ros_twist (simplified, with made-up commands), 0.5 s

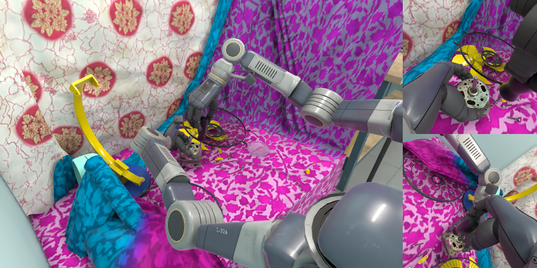R 617 -29 189, 8 4 -100, 3 100 4, 21, tips 15 28 124, 24 64 126, 6 64 125, -10 43 56, -22 42 51. L 675 -16 61, -28 -58 -76, -90 43 0, 68, tips 15 -6 125, 23 -88 125, 6 -89 126, -11 -43 56, -22 -42 51. Camera 74 441 675, 61 -52 -59, -66 -75 -2

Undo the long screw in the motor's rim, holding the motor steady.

right_twist: {linear: {x: -0.008, y: -0.005, z: -0.001}, angular: {x: 0.01, y: -0.08, z: 0.31}}
right_gripper: {position: 0.007}
right_thumb: {thumb_x: -0.003, thumb_y: -0.020, thumb_z: 0.006}
right_index: {index_x: 0.002, index_y: 0.010, index_z: 0.004}
right_middle: {middle_x: 0.000, middle_y: 0.006, middle_z: 0.004}
right_ring: {ring_x: 0.000, ring_y: 0.001, ring_z: 0.001}
right_little: {little_x: -0.001, little_y: -0.001, little_z: 0.002}
left_twist: {linear: {x: 0.000, y: 0.000, z: 0.000}, angular: {x: 0.00, y: 0.00, z: 0.00}}
left_gripper: {position: 0.053}
left_thumb: {thumb_x: 0.000, thumb_y: 0.000, thumb_z: 0.000}
left_index: {index_x: 0.000, index_y: 0.000, index_z: 0.000}
left_middle: {middle_x: 0.000, middle_y: 0.000, middle_z: 0.000}
left_ring: {ring_x: 0.000, ring_y: 0.000, ring_z: 0.000}
left_little: {little_x: 0.000, little_y: 0.000, little_z: 0.000}
